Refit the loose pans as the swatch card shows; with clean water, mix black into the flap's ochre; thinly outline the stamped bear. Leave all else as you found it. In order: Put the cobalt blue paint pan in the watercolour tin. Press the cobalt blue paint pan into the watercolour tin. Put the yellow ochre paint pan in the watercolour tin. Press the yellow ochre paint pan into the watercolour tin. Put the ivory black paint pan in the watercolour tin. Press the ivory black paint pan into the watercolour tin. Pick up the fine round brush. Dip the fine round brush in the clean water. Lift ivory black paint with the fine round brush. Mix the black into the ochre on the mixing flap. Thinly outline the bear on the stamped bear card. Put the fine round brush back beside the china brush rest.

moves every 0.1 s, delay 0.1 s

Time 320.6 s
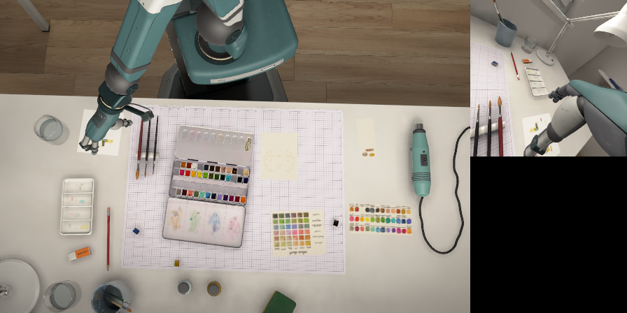C579 R419784321501600499422500437096t515488623i521606624m504606625e484666379

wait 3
Re496496497
hold
R500501500e492492493
Re490490492
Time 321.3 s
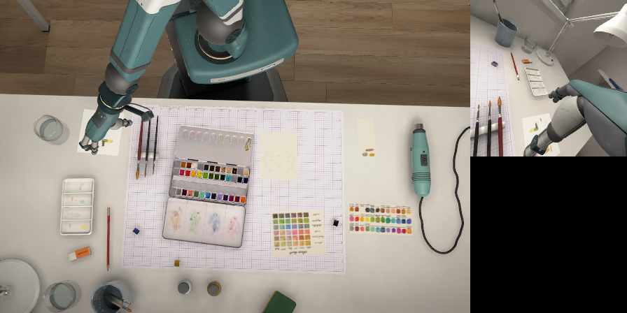C579 R419784321501600499422500437096t515488623i521606624m504606625e483664379

Re488489490
Re488490490
R500501500e486489489
Re485488488
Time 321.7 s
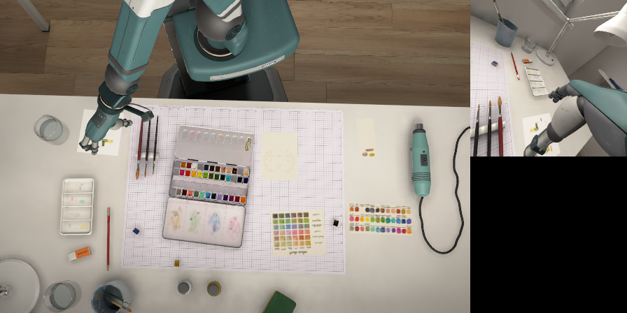C579 R419784321501600499422500437096t515488623i521606624m504606625e478660375

Re483487487
Re482487485
Re481487485
Re481488484
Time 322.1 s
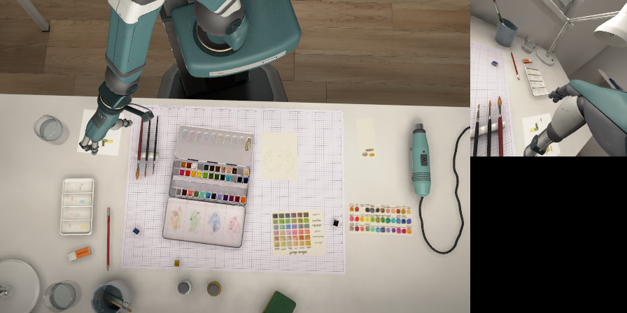C579 R419784321501600499422500437096t515488623i521606624m504606625e471655369

Re481489484
Re481490484
Re481491485
Re482492485
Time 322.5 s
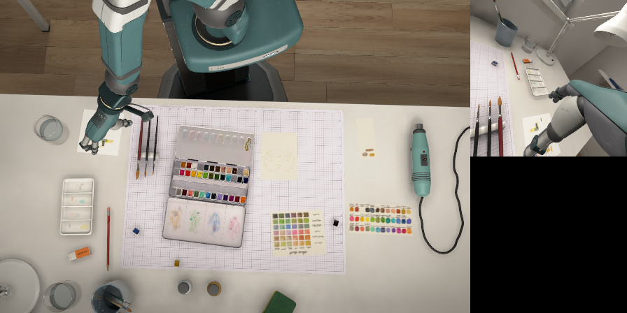C579 R419785321501600499422500437096t515488623i521606624m504606625e463650362

Re482493485
Re482493485
Re482494485
Re482495486
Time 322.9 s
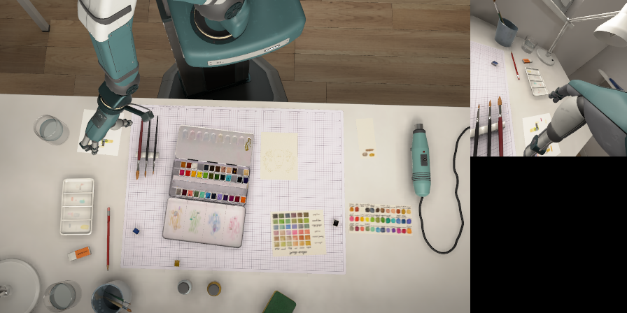C579 R419785321501600500422500437096t515488623i521606624m504606625e455646356

Re483496486
Re484496487
Re485497488
R500499500e486497488
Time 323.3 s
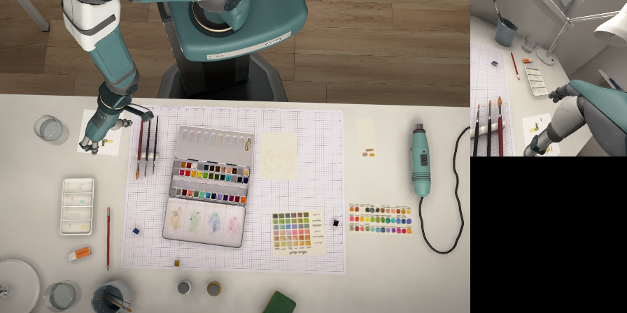C579 R419785321501600500422500437096t515488623i521606624m504606625e447645350

Re486498488
Re487499489
Re490499492
Re493499494
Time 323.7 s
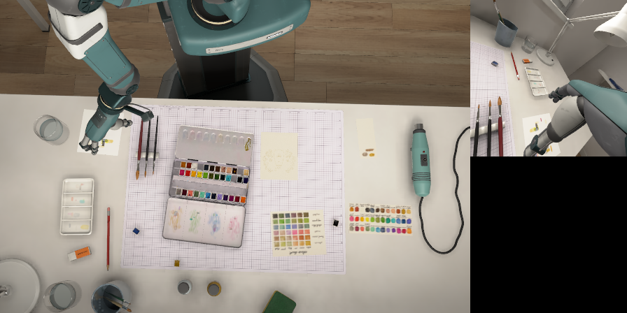C579 R419784321501600499422500437096t515488623i521606624m504606625e441644345

Re495499496
Re496499497
R500499500
hold
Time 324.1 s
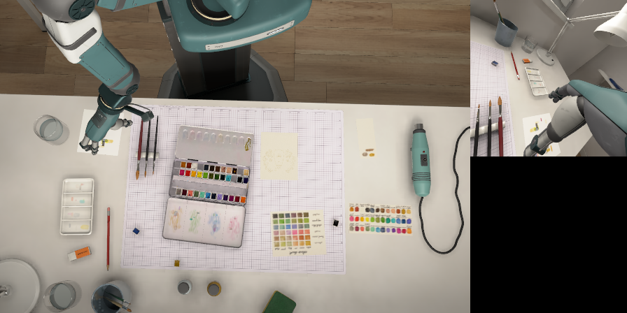C579 R419785321501600499422500437096t515488623i521606624m504606625e439644343

hold
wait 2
Ri499500500m500491500
Ri497500500m500470494
Ri495500500m501448474
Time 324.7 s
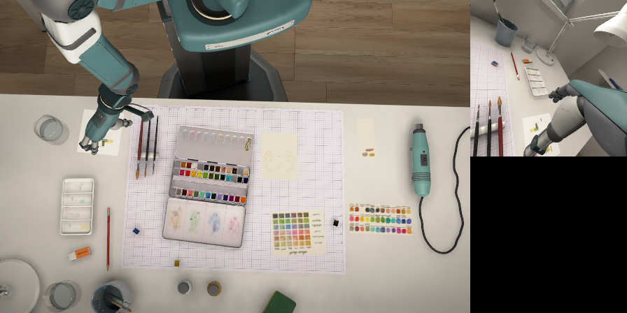C579 R419784321501600499422500437096t515488623i521606624m504604625e439643342

Ri495500500m502450454
Rm502471458
Rm501491476
hold
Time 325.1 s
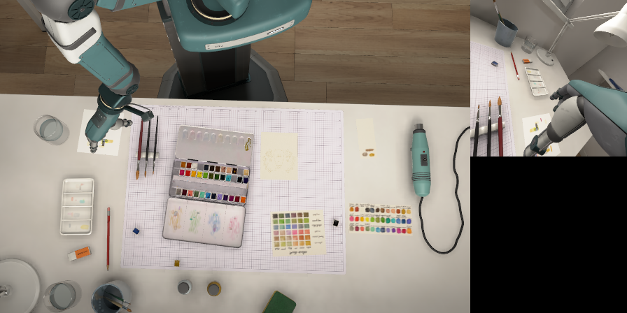C579 R419784321501600499422500437072t515488623i516605624m506545583e439643343

Rm500499497
hold
Rm500500499
Rt500501501i500498501
R501500497499499501500t500512501i500483499
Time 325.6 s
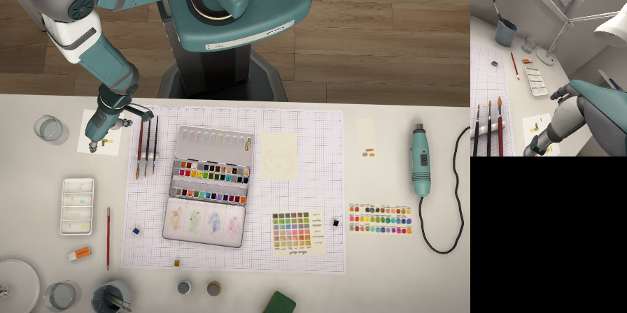C579 R419784321501600499422500437072t515488623i515605624m506543574e439643343

R503500492499497503500
R505500485498494505500t500512501i500487495
R507500477496492507500t500507499i501487483
R508500472494491508500t500504497i501489485
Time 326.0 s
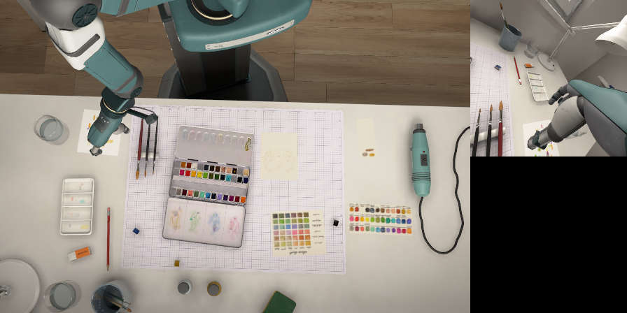C579 R419784317497600497425496434050t515500626i515588622m506544574e439645340

R510501468493490509500t500507493i501491490
R511501467493489510500t501511485i501491497
R511501466493489510500t501511484i501495499
R511501465492489510500t501510489i501495500
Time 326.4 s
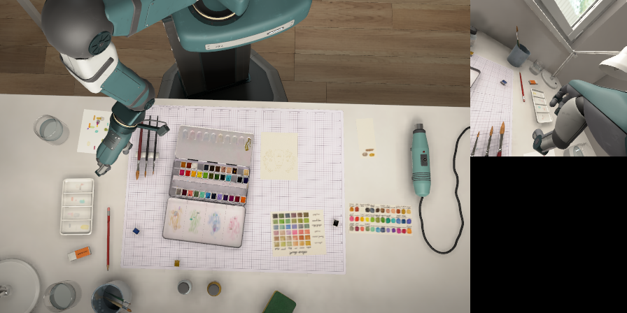C579 R423784304484598487438480424033t516510618i516573608m506544574e443650331

R511501464491490510500t500509495
R511501465491491510500t500505499i500499500
R511501467492491509500t500504499i501493498m500500499
R509501472493493508500t500501500i499500500m500500501
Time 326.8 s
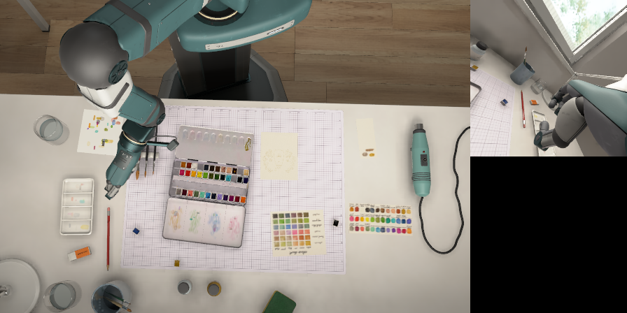C579 R427785287472591471456460419019t517522607i517568607m506544574e447658322

R506501480495495506500t500502499i500499500m500500501
R504501488497497503500t500502500i499503501
hold
R501499499499500500500
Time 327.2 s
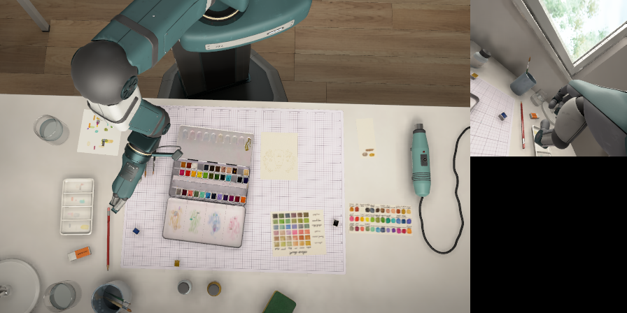C579 R429785279468587463464453419016t517524606i517567607m506544575e449664318

hold
hold
R500503498501500498500
R500506495502501496500
R499511491504502493500
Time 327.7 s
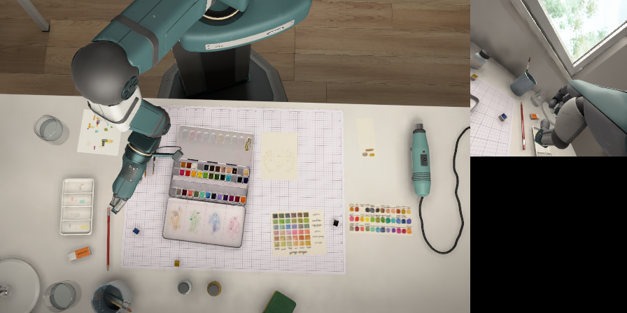C579 R429785279468587463464452420016t517525606i517568608m506544575e450664318

R498517487507502489500
R497521484509503487500
R497522483509504486500
R497522483510505485500
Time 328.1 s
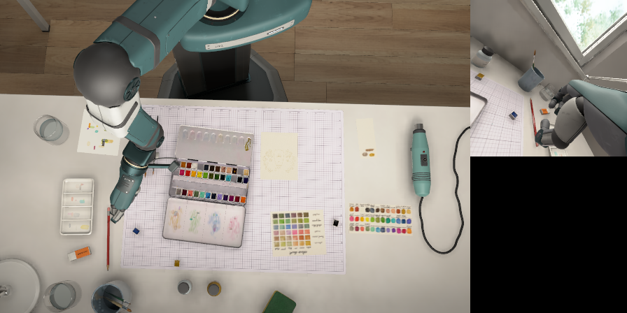C579 R429791274479593471457464417016t517525606i517568608m506544575e450664317

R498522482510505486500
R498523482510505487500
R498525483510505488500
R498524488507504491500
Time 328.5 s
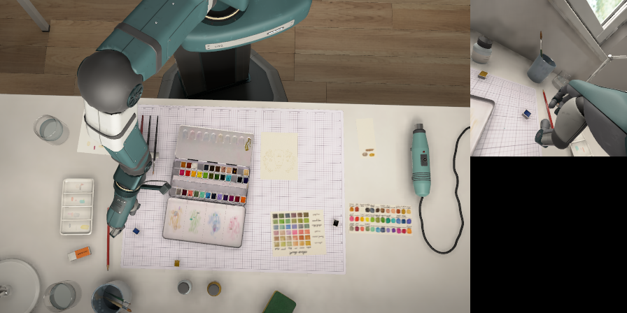C579 R428803266500599487444489418016t517525606i517568608m506544575e451668315

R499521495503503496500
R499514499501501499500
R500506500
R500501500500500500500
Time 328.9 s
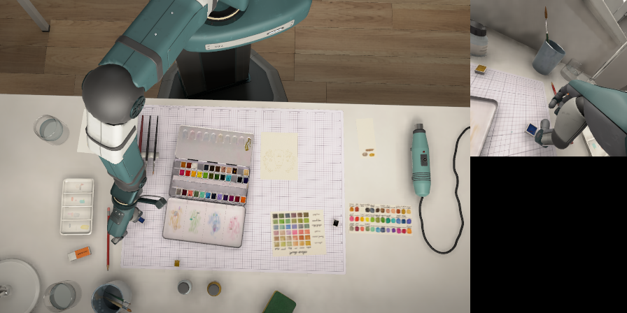C579 R428812263508600494440500420016t517525606i517568608m506544575e450675313

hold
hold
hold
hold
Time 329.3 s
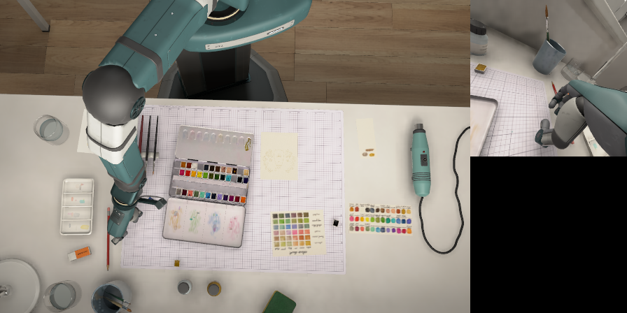C579 R428812263508600494440500420016t517525606i517568608m506544575e450676313

R503498508
R507496516
R512494527
R516493536501500501500
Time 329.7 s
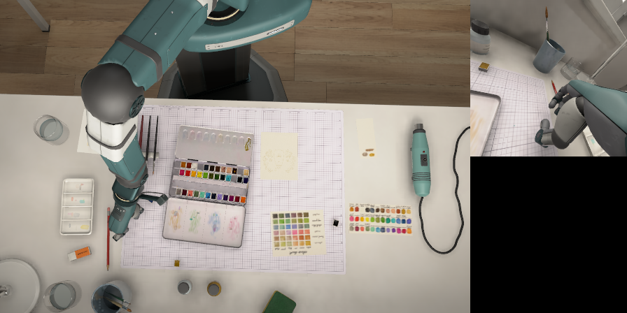C579 R429812267508600494440500420016t517525606i517568608m506544575e450674313

R517493539
R517496537
R512505525
R505512511
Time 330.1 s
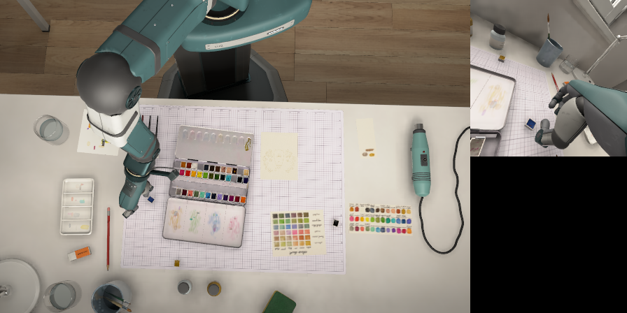C579 R435809281507600495440500420016t517525606i517568608m506544575e450669315

R501510503501499500500
R500504500
R500500500500500500500
R500500500
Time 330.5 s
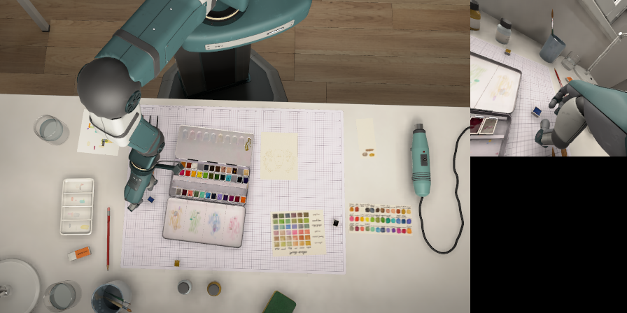C579 R438812285506600495441500419016t517525606i517568608m506544575e449672314

R500501499
R504504495500499500500
R508508491499498500500
R507512492
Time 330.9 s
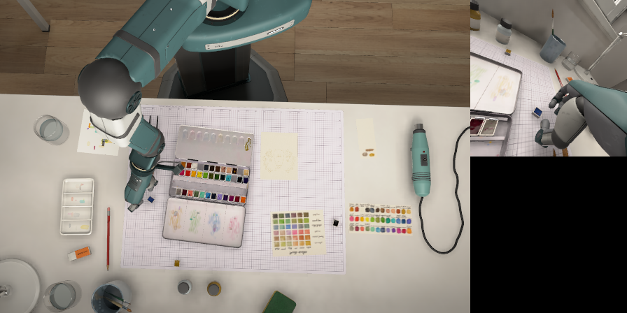C579 R438813285507600495441500419016t517525606i517568608m506544575e450673314

R504513495500499500500
R502508499
hold
R500500500
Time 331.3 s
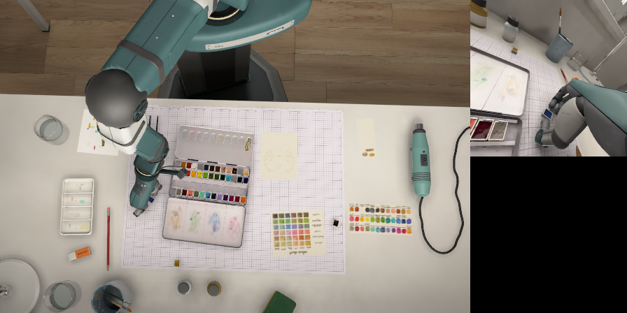C579 R440818282507600495443500418016t517525606i517568608m506544575e451677312

hold
Rt501505500i501495500
hold
Ri501495500
Ri500495500
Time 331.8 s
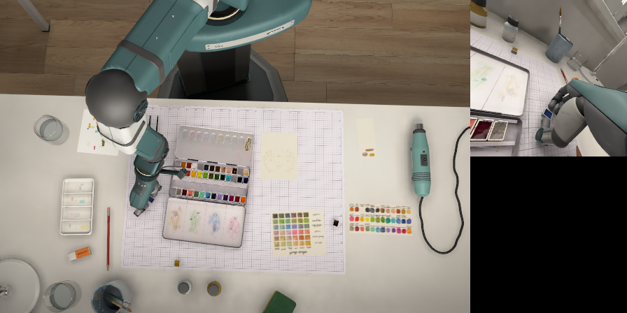C579 R440818282507600495443500418011t517529606i518565608m506544575e451677312

Rt500501500i500495500
Rt500502500i500495500
Rt500503500i501495500
Rt500501500i500499500
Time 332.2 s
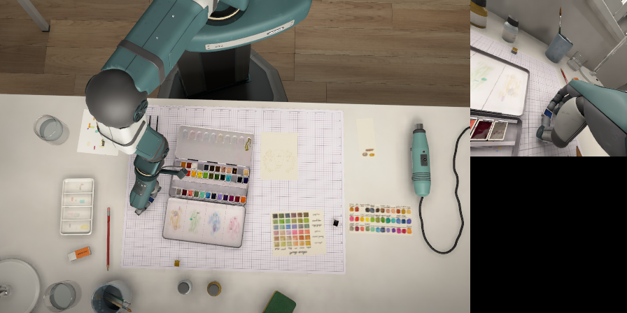C579 R440818282507600495443500418006t517531607i518560608m506544575e451677312

Rt500500499i500499499m500500498
Rm500500497
Rt500502499i500497499m500500497
Rm500500498
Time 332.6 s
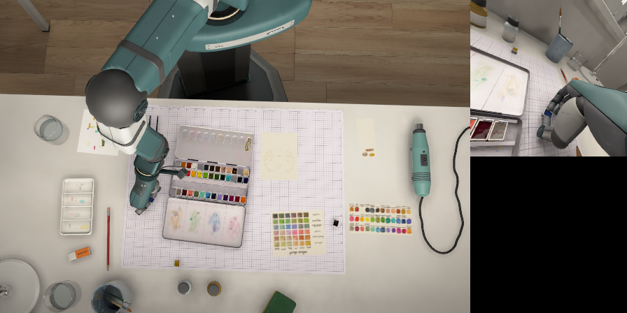C579 R440818282507600495443500418005t517531606i518559608m506544572e451677312

hold
hold
R500500500501498501500
R500500500502495503500
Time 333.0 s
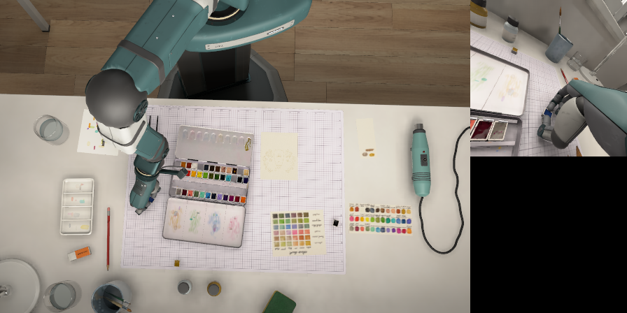C579 R440818282507600495443500418004t517532606i518559608m506544571e451677312

R501500499503491506500
R501500499504488508500
R501500499504486509500
R501500499504486509500
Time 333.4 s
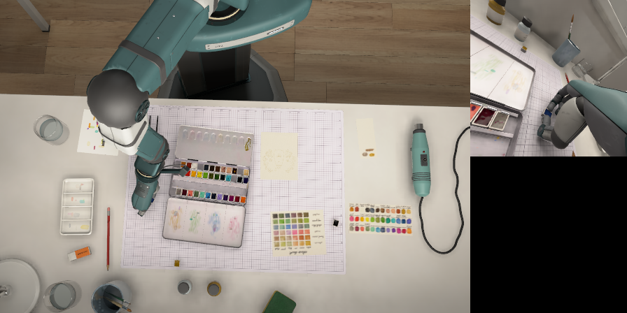C579 R440818282499600499453499412004t517532606i518559608m506544571e451677312

R501500500504486509500
R501500500504486510500
R501500500503486510500
R501500500502486511500
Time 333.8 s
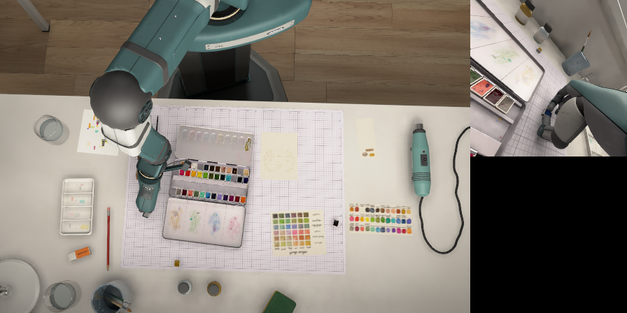C579 R440817282485599504474499404004t518532606i518559608m506544571e453677311

R501500500502486511500
R501501500501486511500
R501501500500487512500
R501501500500487512500
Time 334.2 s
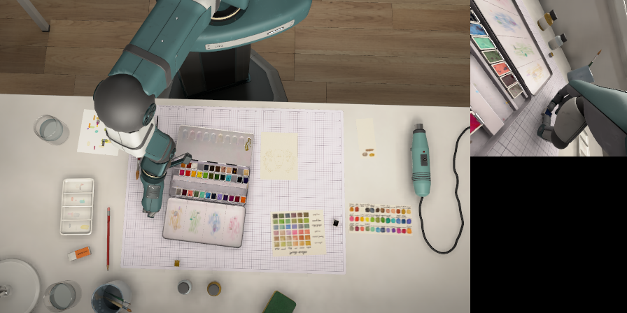C579 R440817282466594500497499400004t518532606i518559608m506544571e454678310

R501501500500488512500
R501500500499489511500
R501500500499492509500
R500501500499494506500
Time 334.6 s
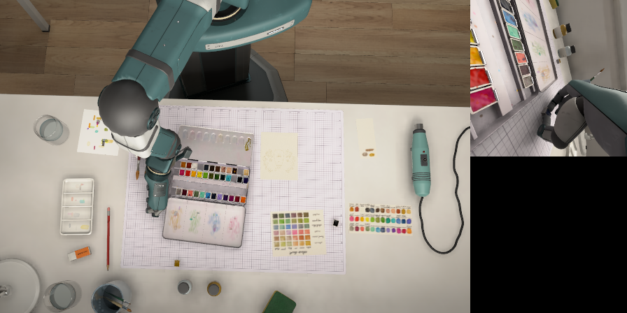C579 R439817282451587492515500401004t518532606i518559609m506544571e455681309

R500501500
R500500500500499501500
hold
hold
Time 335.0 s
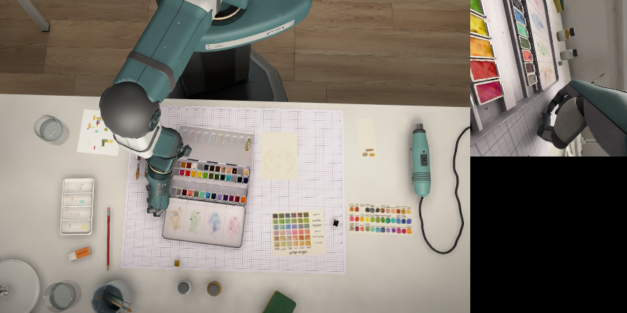C579 R439817282448585490519500402004t518532606i518559609m506544571e455682309

Rm500500499
Ri500499500
Rt500499500i500501500m500500501
Rt500496501i500503500m500500501
R500501500t500494501i500505499
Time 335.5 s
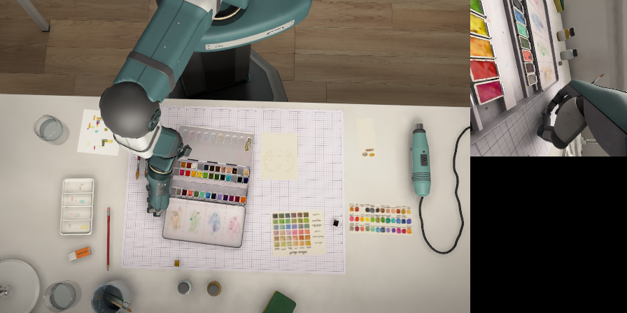C579 R439817282448585490518500402004t518532606i518560609m506544571e455682309

Rt499491501i499510499m500500501
Rt500496499i499507499m500500502
Rt500499499m500500502
Rm500500502
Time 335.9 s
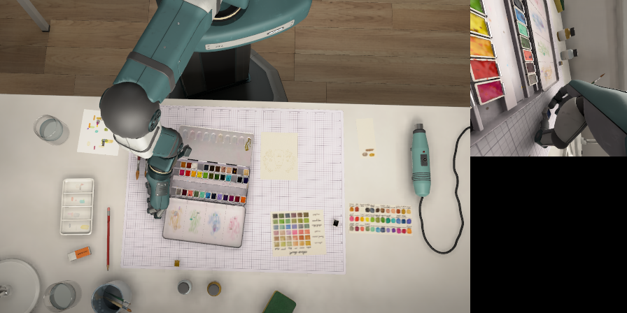C579 R439817282448585490518500402016t517524607i518567608m506544572e455682308

hold
hold
R501495501500502498500
R501490501500504496500
R500492500500507493500
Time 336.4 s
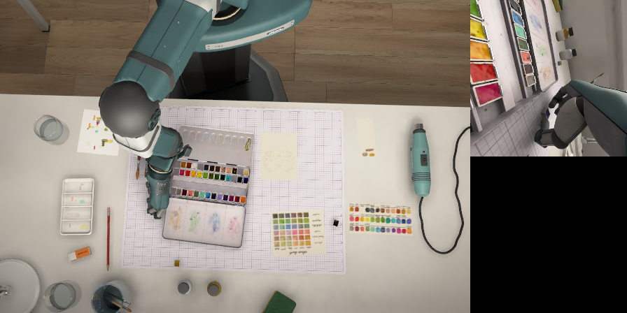C579 R440816282449586491517500401016t517525606i517569608m506544574e456681309

R500497500500510489500
R499499500500513487500
R498499500500514487500
R498499500500514488500
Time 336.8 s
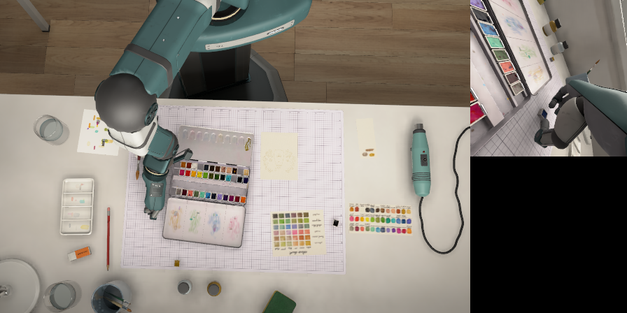C579 R440815282463593498500498400016t517525606i517569608m506544574e455677310

R499500500500514488500
R499500500499514488500
R499500500498515489500
R499500500497515489500
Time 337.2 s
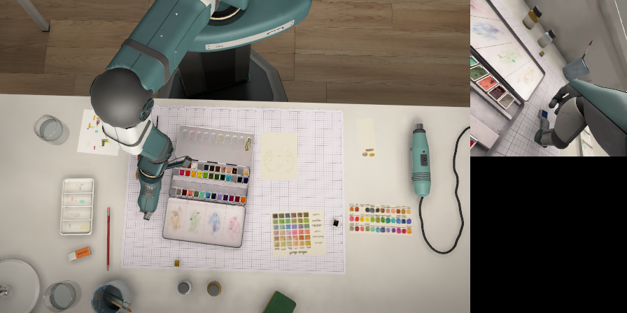C579 R440815282481598503479499402016t517525606i517569608m506544574e454675311

R499500501497515490500
R499500501496515490500
R499500501496515490500
R500500501495515490500
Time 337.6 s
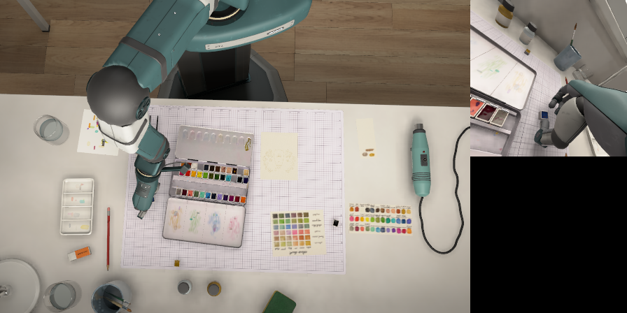C579 R440815282497600500457499410016t517525606i517569608m506544574e452674312

R500500501494515491500
R499501501494515491500
R499501501493515491500
R499500501492515492500
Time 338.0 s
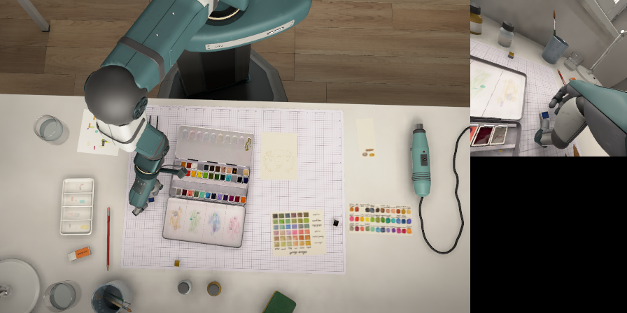C579 R441815282509599492439499420016t517525606i517569608m506544574e451675312

R500500501492514492500
R500501501491514492500
R499501501490514493500
R500501502489513493500
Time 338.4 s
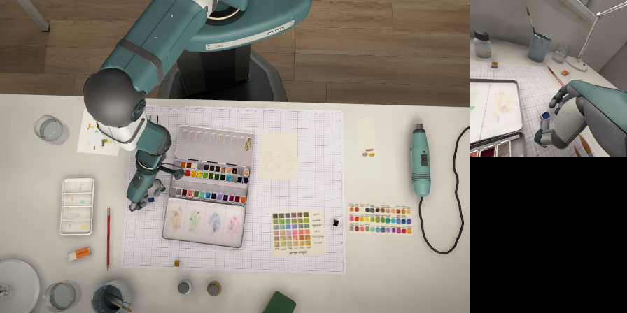C579 R441815282518596477423499436016t517525606i517569608m506544574e450678312

R500500502488513493500
R500501501488513493500
R500501501488512493500
R500502501489510494500
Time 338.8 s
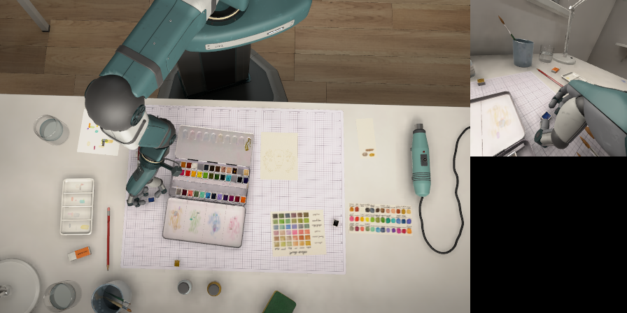C579 R441815282522586455411499455016t517525606i517569608m506544574e449683312

R500503501491507495500
R500506501494505497500
R500508500
R500506500499501499500
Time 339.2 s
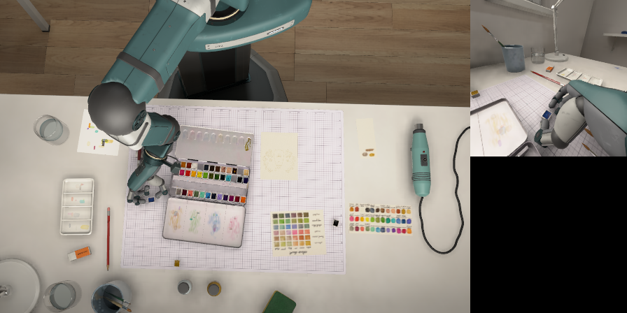C579 R441817282522579443407500464016t517525606i517569608m506544574e448689311

hold
hold
hold
Rt500505500i500495500
hold
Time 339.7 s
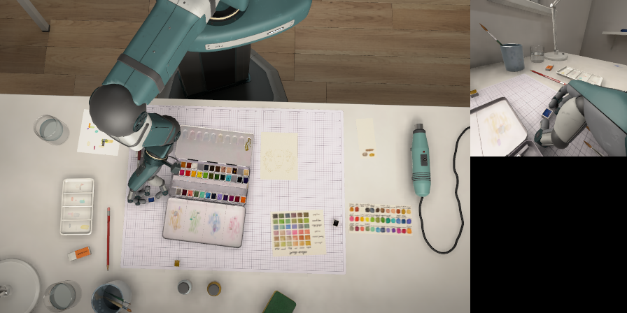C579 R441817282522579443406500465016t517525606i517569608m506544574e448691311

Ri500495500
Rt500502500i500495500
Ri500495500
Rt500502500i500495500
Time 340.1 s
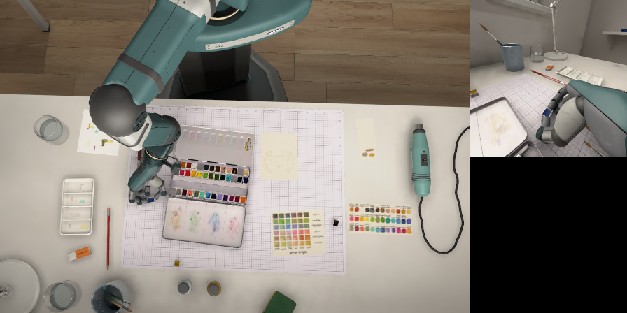C579 R441817282522579443406500465008t517530606i518563608m506544574e448691311

Rt500499499i500499499m500500499
Rm500500498
Rm500500497
Rt500502500i500498500
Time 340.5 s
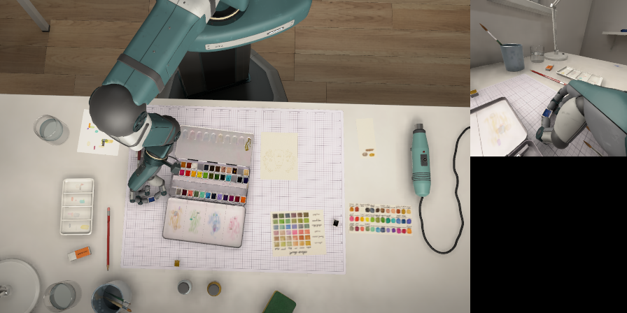C579 R441817282522579443406500465009t517529606i518561608m506544573e448691311

hold
Rm500500499
hold
R500500500501499501500
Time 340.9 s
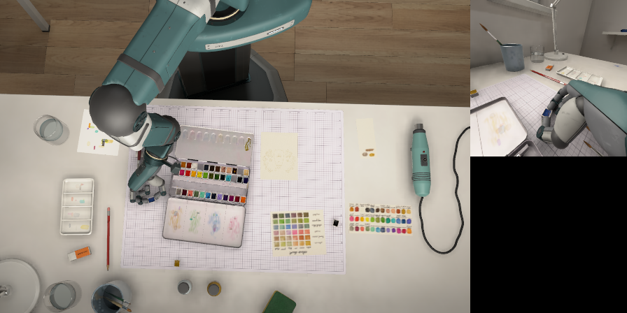C579 R441817282522579443406500465007t517530606i518561608m506544571e448691311

R500500500503497502500
R500500499506495503500
R500499499510492504500
R500499499512490506500
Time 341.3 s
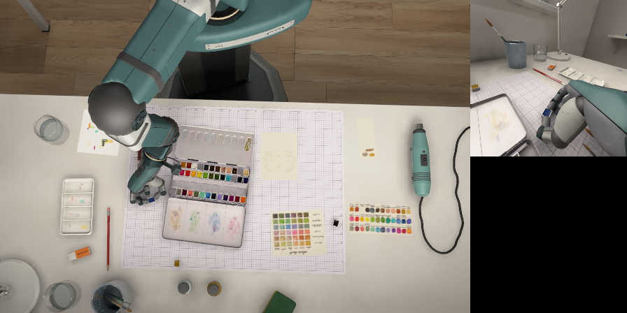C579 R441818282522583449409500459007t517530606i518561608m506544570e448689311

R500500499512488507500
R500499498512487507500
R500499499511487507500
R500499499511487507500
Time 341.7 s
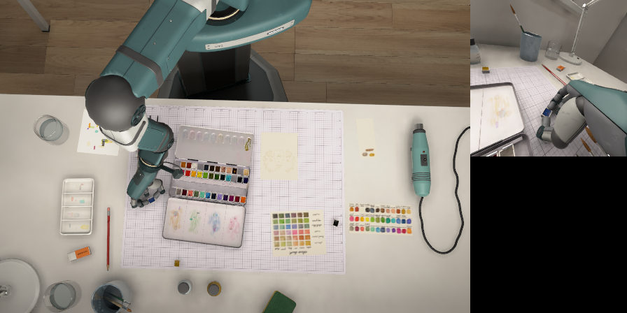C579 R441818282521592467416499445007t517530606i518561608m506544570e449683312

R500499499510486507500
R500499499509486508500
R500500499508486508500
R500500498507486508500
